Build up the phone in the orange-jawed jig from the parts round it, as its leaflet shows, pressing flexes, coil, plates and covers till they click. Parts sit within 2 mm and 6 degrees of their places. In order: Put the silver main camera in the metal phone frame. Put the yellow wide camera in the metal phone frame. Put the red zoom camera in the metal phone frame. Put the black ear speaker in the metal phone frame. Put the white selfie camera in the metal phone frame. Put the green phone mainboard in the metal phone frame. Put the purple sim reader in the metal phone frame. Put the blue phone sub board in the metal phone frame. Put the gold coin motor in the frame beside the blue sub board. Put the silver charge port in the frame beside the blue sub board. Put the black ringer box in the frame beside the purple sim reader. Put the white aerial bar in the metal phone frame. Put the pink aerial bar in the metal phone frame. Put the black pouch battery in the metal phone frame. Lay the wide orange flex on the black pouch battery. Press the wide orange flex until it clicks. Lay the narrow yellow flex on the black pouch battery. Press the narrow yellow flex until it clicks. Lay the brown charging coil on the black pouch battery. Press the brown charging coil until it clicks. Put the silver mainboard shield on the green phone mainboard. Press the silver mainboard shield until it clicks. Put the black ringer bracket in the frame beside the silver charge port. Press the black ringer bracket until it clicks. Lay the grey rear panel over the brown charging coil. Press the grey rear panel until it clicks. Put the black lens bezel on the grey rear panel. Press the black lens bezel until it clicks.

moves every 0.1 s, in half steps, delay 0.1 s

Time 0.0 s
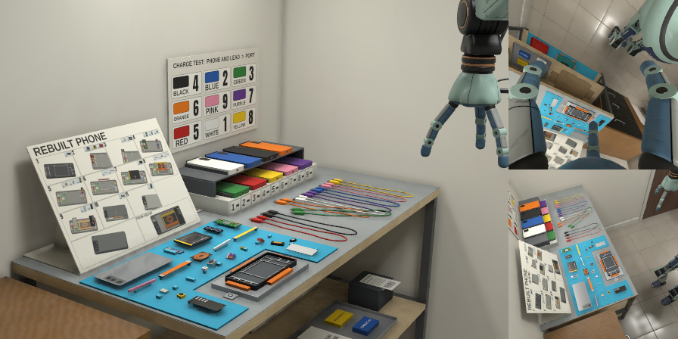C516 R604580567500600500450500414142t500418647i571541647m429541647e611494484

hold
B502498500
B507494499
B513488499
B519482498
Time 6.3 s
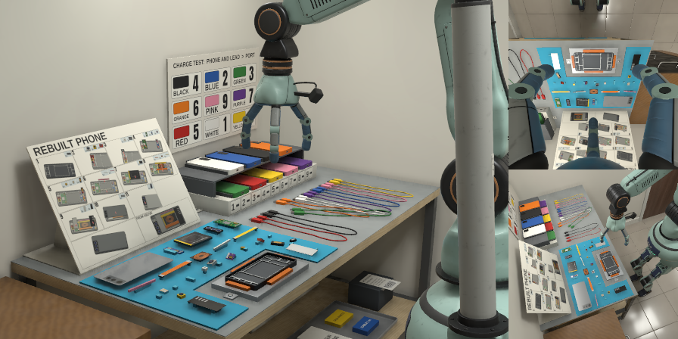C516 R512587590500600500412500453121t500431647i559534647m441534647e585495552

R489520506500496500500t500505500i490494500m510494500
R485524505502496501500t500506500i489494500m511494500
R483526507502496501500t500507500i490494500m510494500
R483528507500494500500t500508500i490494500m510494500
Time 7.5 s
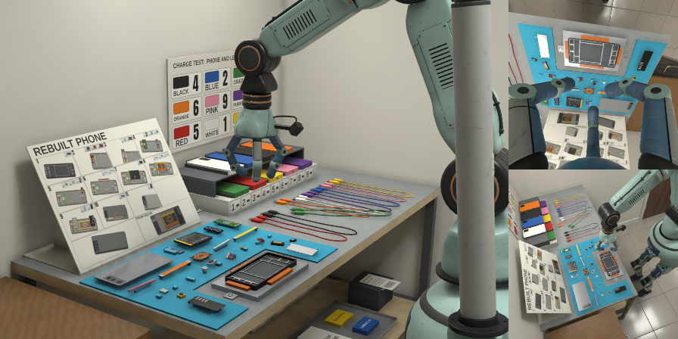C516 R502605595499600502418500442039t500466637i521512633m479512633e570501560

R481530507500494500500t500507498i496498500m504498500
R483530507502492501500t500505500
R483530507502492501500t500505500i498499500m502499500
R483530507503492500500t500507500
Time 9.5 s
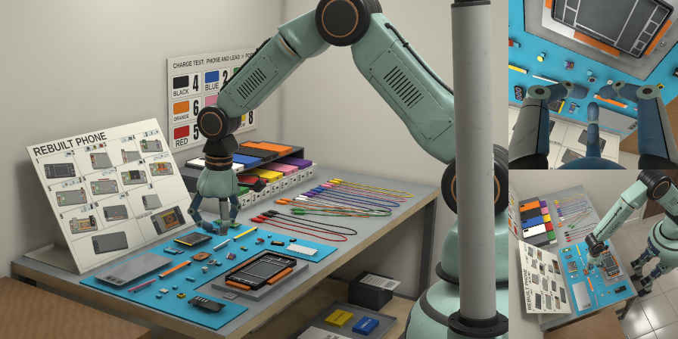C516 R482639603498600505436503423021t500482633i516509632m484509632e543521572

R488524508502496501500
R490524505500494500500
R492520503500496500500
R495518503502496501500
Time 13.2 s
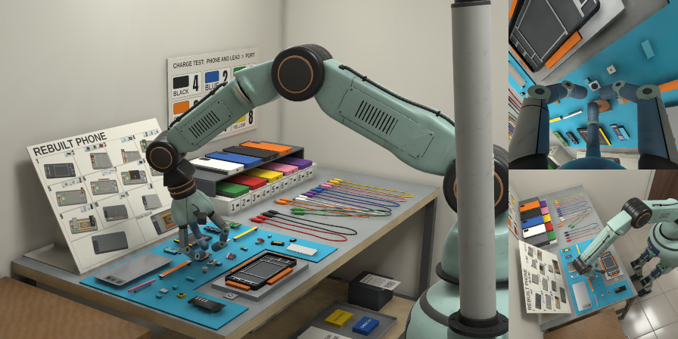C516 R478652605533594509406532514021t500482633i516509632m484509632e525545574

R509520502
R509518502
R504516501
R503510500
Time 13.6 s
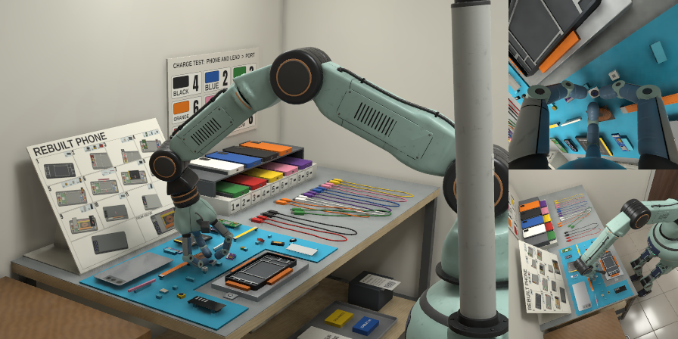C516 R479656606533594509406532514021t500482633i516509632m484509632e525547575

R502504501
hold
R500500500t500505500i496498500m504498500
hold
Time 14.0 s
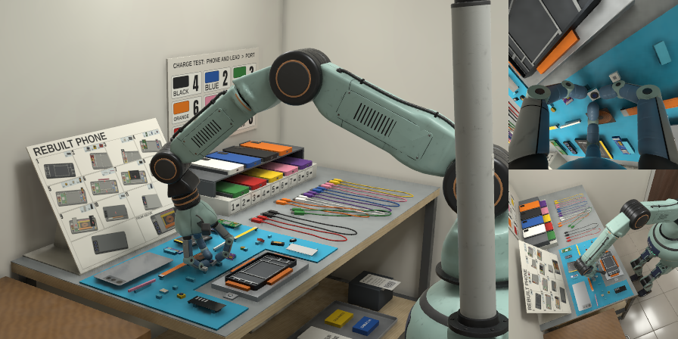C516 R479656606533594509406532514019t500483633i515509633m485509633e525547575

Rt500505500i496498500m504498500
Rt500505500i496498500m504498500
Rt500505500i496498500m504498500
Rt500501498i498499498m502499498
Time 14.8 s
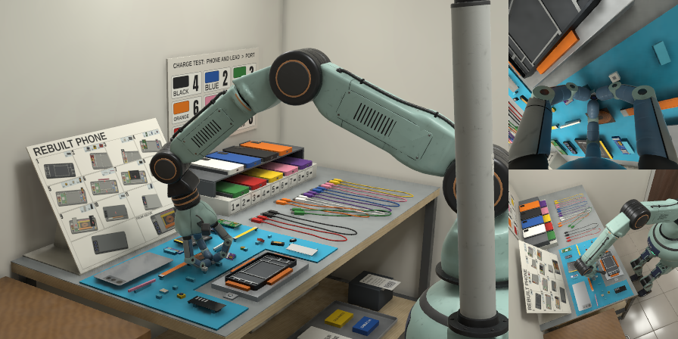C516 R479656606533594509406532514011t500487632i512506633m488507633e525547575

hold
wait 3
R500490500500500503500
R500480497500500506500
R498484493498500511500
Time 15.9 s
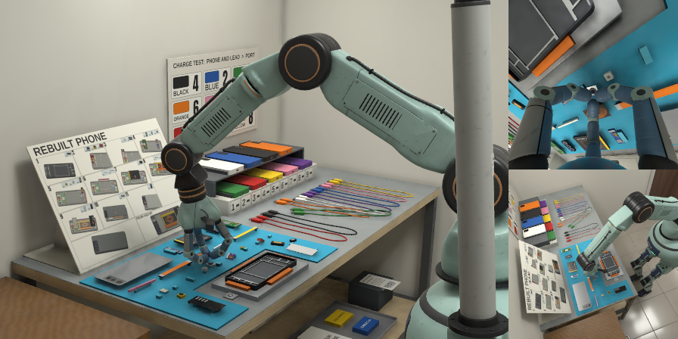C516 R478654604516599505402516513006t500489631i509506631m491505631e530538575

R503506500495500515500i497498502m503499502
Rt500504501i497498501m503498501
R498500499499500502500t500504500i496498500m504498500
R498500499t500501500i499499499m501499499
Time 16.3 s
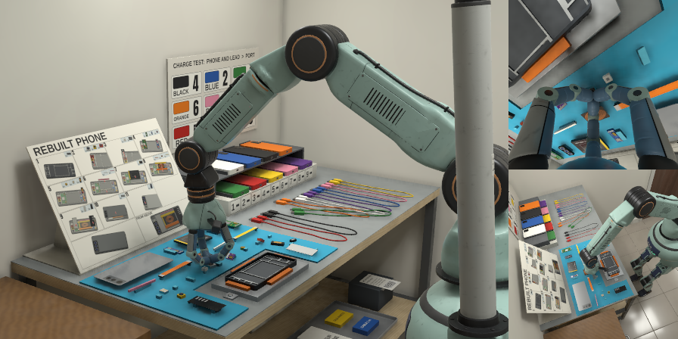C516 R478655603510599503401509513000t500492633i507504633m493504633e532535576

Rt500502498i496498497m504498497
R500500500
R500504500498500509500t500500499i498499498m502499498
R501508498494500519500t500494499i504502499m496502499
R503506500496500517500t500489501i509506500m490505500
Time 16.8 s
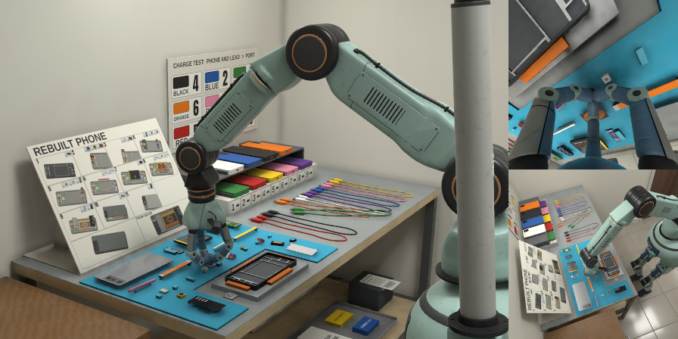C516 R478656603505600501401505512000t500492632i507504633m493504632e534534577

Rt500489501i510506501m490506501
R500502500
R500500500i504502500
R500488500500512500500
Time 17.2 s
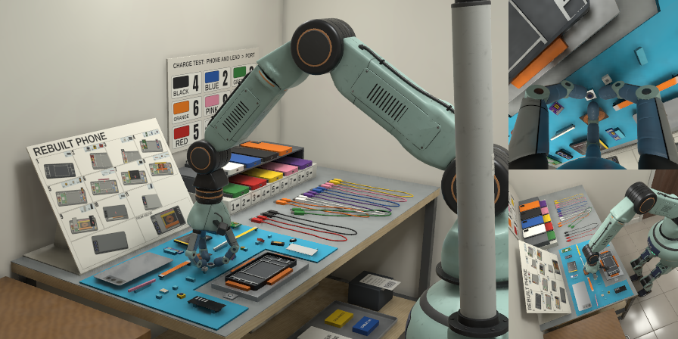C516 R478656603499600500401499512023t500480633i517510633m483510633e535533577

R497470500500528500500
R496460499500536500500
R496462499500538500500
R497476500500526500500
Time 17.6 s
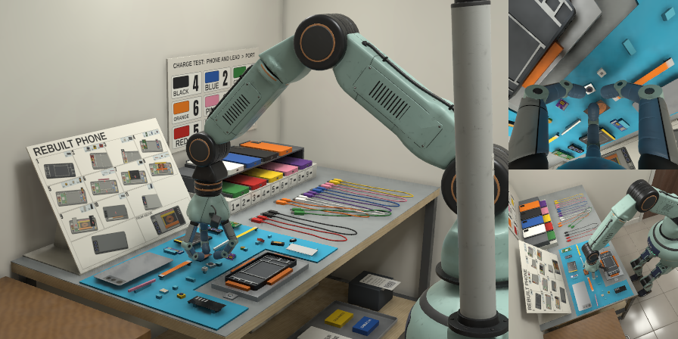C516 R477650603499600500406499533025t500480633i518510633m483510633e537529575

hold
R500500500498502499500
hold
hold
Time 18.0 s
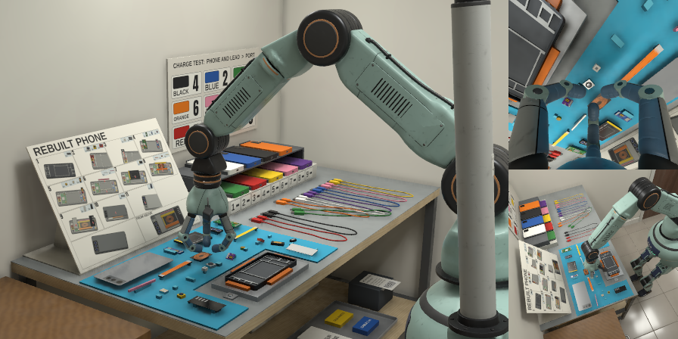C516 R477648603500600500409500541025t500480633i518510633m483510633e537529575

hold
hold
R505498504500520500500t500502500i498499500m501499500
R508498507500540500500
R508500507500548500500
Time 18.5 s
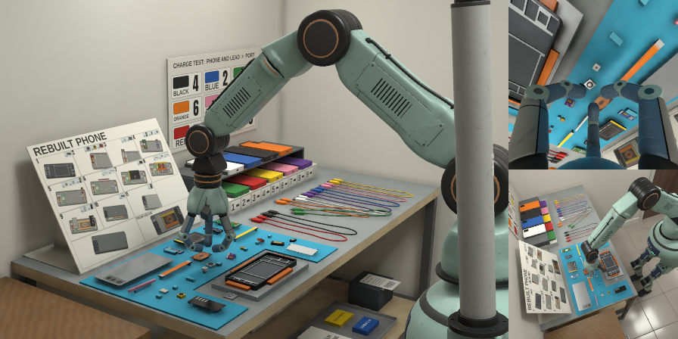C516 R478648604500600500416500554022t500481633i517510633m483510633e538528576

R506502505500546500500
R503500503500528500500
R500500500500510500500
R500500500
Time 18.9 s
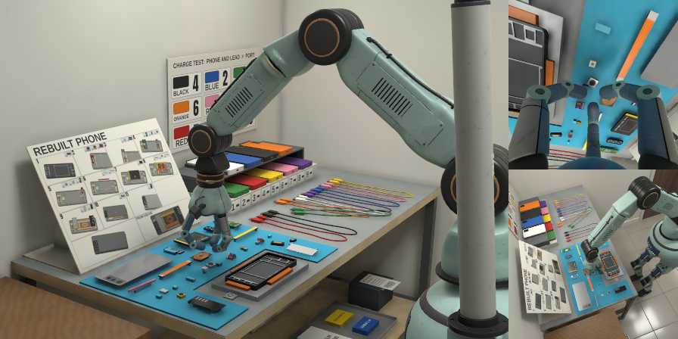C516 R478648605500600500430500571021t500482633i516509633m484509633e538528576

hold
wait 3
R500514500
R500526500
R500530500
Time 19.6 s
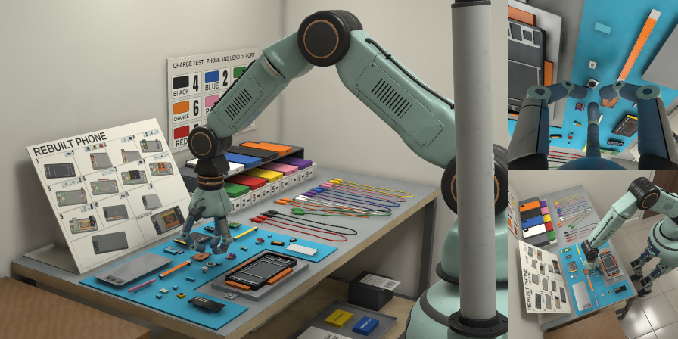C516 R479651605500600500430500571021t500482633i516509633m484509633e537530577

R497526500
R500522500
R500520500
R500514500
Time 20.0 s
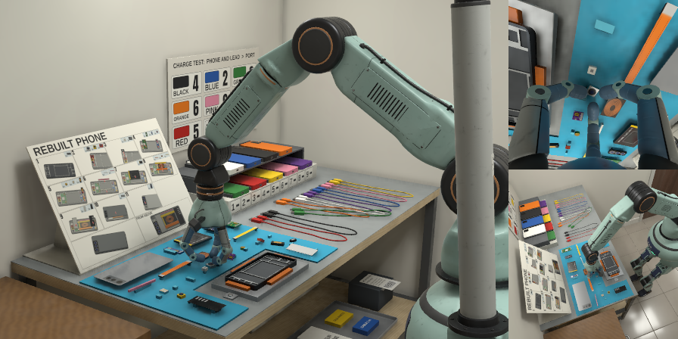C516 R478656605500600500430500571021t500482633i516509633m484509633e535533578

R500510500
R500506500
hold
hold
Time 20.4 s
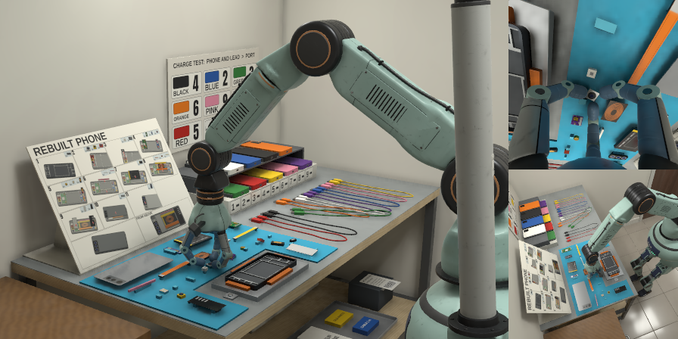C516 R478657605500600500430500571021t500482633i516509633m484509633e534534578

Rt500505500i496498500m505497500
hold
Rt500505500i496497500m505497500
Rt500500499i499499499m502499499
Rt500502497i497498497m504498496
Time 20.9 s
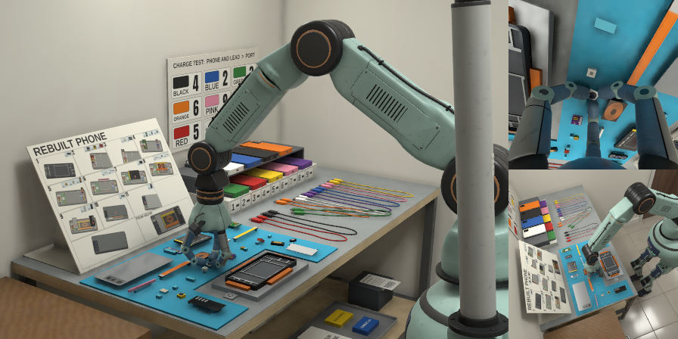C516 R478657605500600500430500571015t500485634i514508634m487508634e535533578

Rt500502498
hold
Rt500502499m503498498
hold
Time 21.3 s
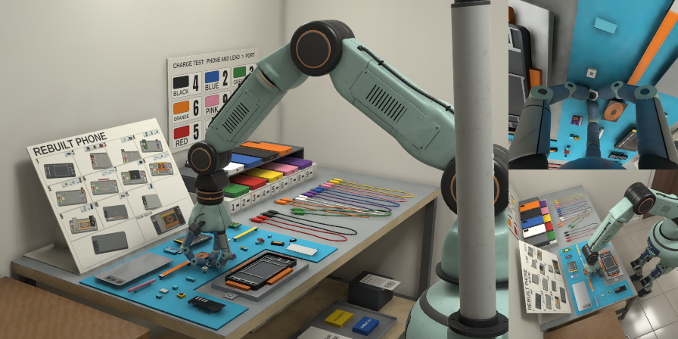C516 R478657605500600500430500571015t500485633i514508633m486508633e535534578

hold
hold
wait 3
R500484500500498500500
R503468497497498500500
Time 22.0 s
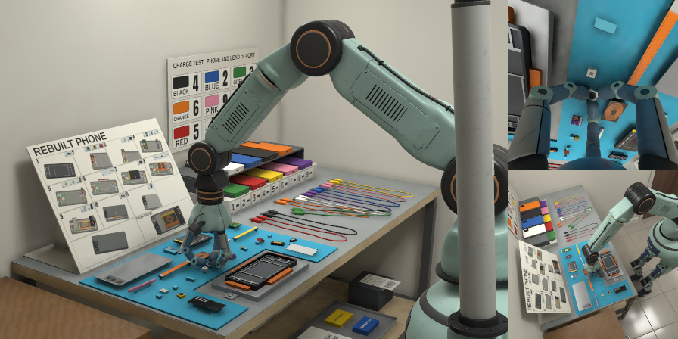C516 R478656605500600500430500571015t500485633i514508633m486507633e535533578

R516460482494494500500
R529462467491492498500
R543476447487488497500
R553494432484486497500
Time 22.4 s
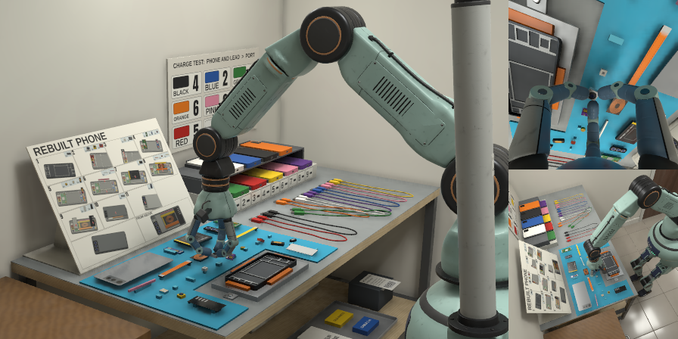C516 R484649598501600494425505566015t500485633i514508633m486507633e540525575

R559500429483486498500
R557500431483486498500
R556500432483486498500
R549502440486488498500
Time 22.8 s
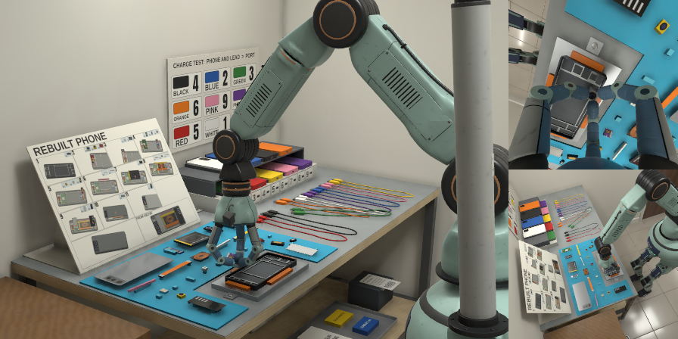C516 R497648582503598482419513557015t500485633i514508632m486507633e545519571

R536508455489490498500
R523510470490492499500
R512508486
hold
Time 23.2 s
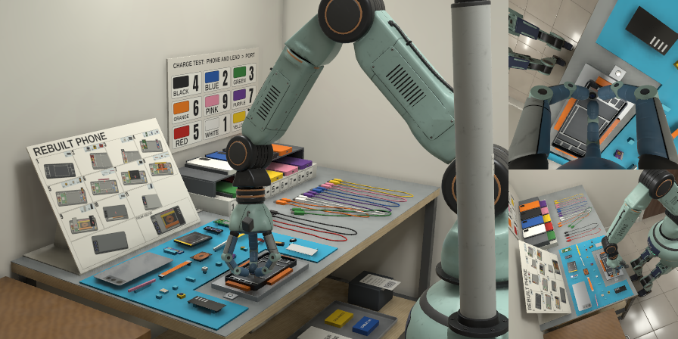C516 R503650575504597476416516551015t500485633i514508632m486507633e546518570

hold
hold
hold
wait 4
R500508500
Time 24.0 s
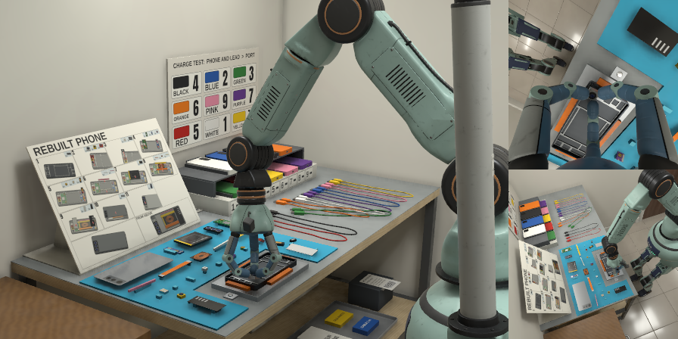C516 R503650575505597476416517551015t500485633i514508632m486507633e546518570

R501514498502500504500
R501514498
R500510500
R500510500502500501500
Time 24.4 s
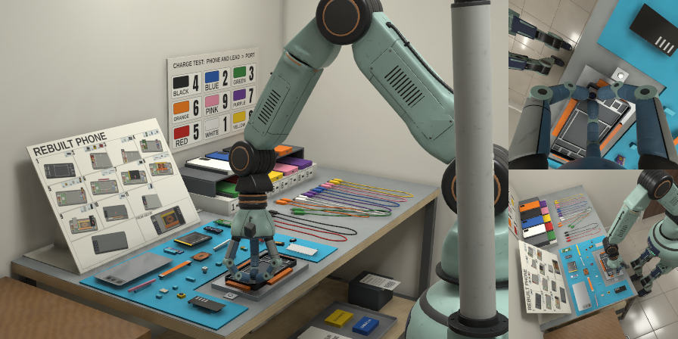C516 R503653574503597477416515552015t500485633i514508632m486507633e545519571

R500508500
R500504500
R499502502
R499502504
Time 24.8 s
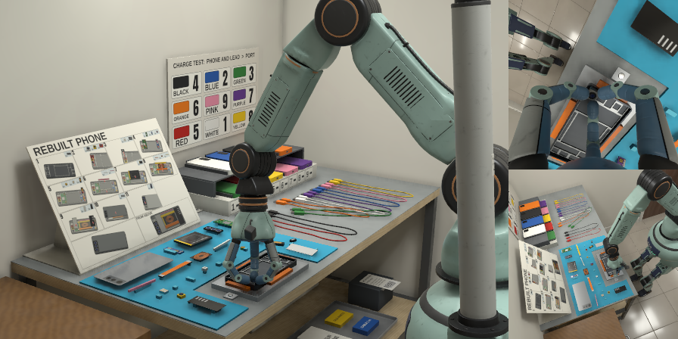C516 R503654575502597477416514552015t500485633i514508632m486507633e545519571

hold
hold
R502502501
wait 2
Rt500501499i497499499m503500499
Ri499500500m501500500
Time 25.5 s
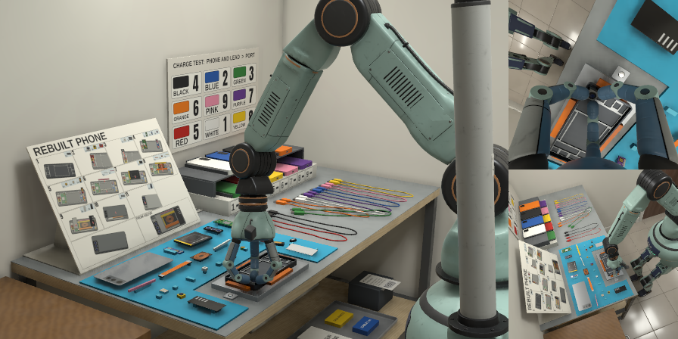C516 R503654575502597477416514552015t500485633i514508632m486507633e545519571

Rt500499500i501501500m499501500
R500498500t500497500i503502500m497501500
R500496500
Ri501501500m498501500
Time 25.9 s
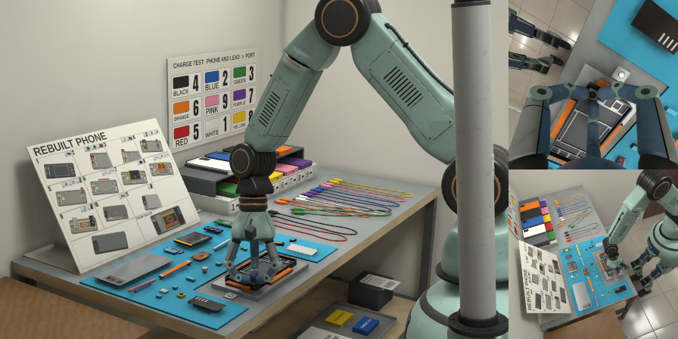C516 R503653575502597477416514552019t500483633i516509632m485508633e545519571

Rt500499500
hold
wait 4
R494480500502498501500
R483462496504494501500m501500499
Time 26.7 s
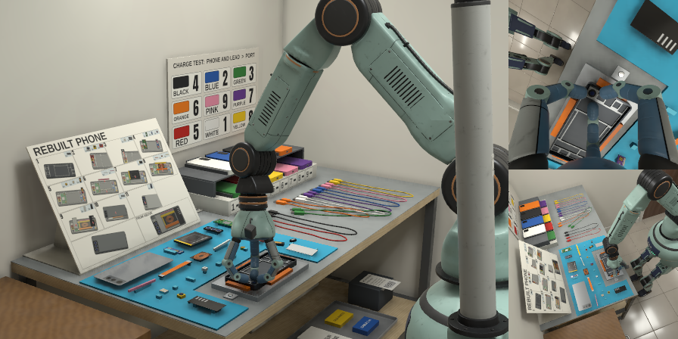C516 R503652575502597478415513551021t500481632i516510632m484509633e546518570

R455470485507488504500t500504499i496497498m506497497
R426488479512484505500t500503500i498498500m502499500
R409498474515478505500t500505498i494497497m506497497
R404500473516476503500t500499501i501501501m499501501
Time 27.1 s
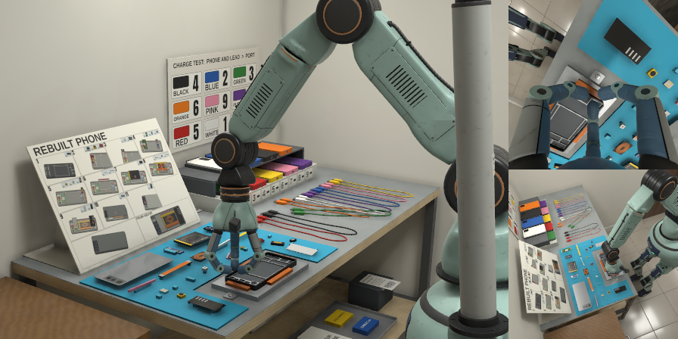C516 R488648571501599486409507541014t500485632i513507631m487507631e542519565

R409500474517476504500t500499501i501501501
R417500476516476506500i502501502
R435500481513480503500
R455500488509486502500
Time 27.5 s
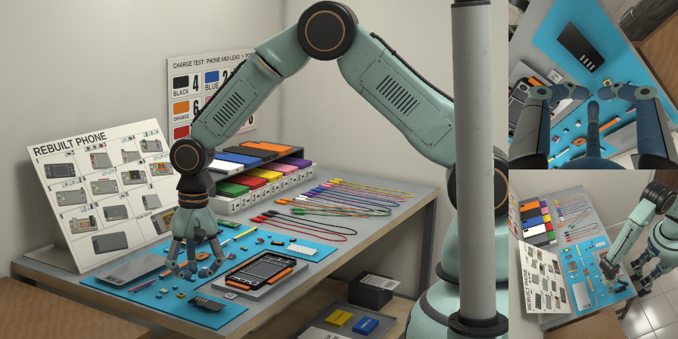C516 R471648566501600497403502525016t500484633i514508632m486508632e534526559

R476500495506492502500
R491500498
hold
hold
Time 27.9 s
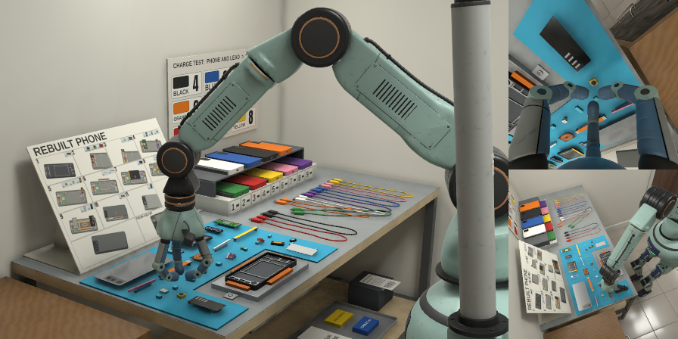C516 R467648565500600500402500522016t500484633i514508633m486508632e532527557

hold
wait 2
R500514500
R500526500
R500530500
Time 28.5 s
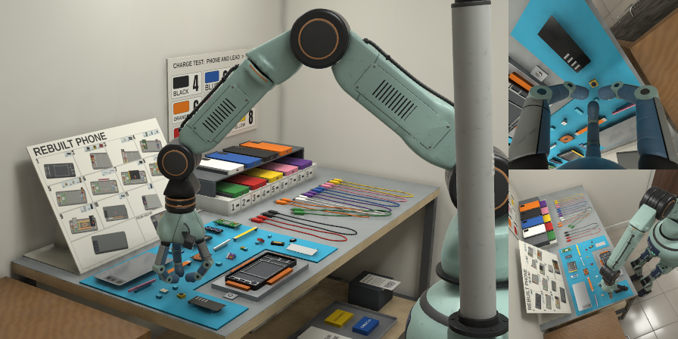C516 R467651565500600500402500522016t500484633i514508633m486508632e531529558

R501526498
R501524498
R500520500
R500514500
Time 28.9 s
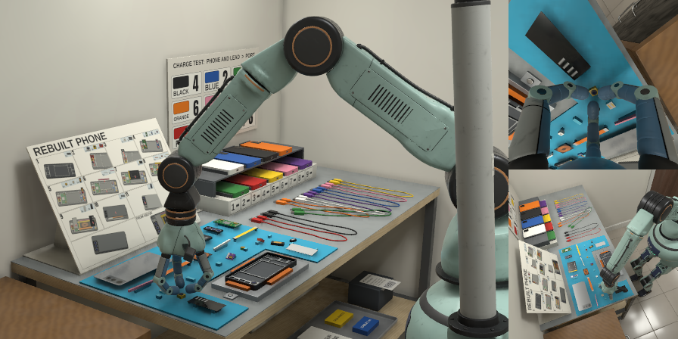C516 R468656565500600500402500522016t500484633i514508633m486508632e529532558

R500510500
hold
hold
Rt500505500i496497500m504498500
hold
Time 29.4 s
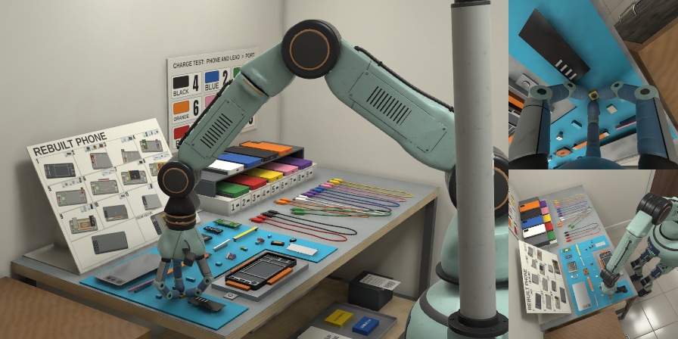C516 R468657565500600500402500522016t500484633i514508633m486508632e528532558

Rt500505500i496497500m504498500
Rt500500499i499500499m500499499
Rt500502498i497498497m503498497
hold
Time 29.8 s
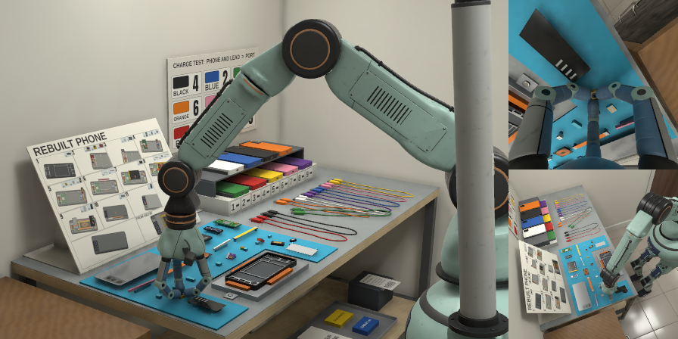C516 R468657565500600500402500522010t500487633i512507633m488507633e528532558

hold
hold
hold
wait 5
R502482501499498502500
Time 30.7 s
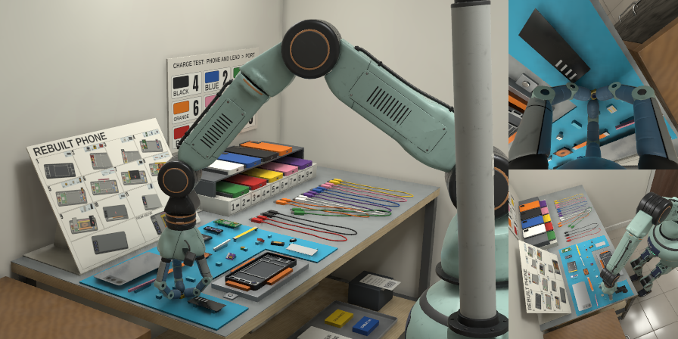C516 R468657565500600500402500522010t500487633i512506633m488507632e528532558

R507464504497498500500
R532460512493494499500
R560468520489490498500
R580482530486490501500
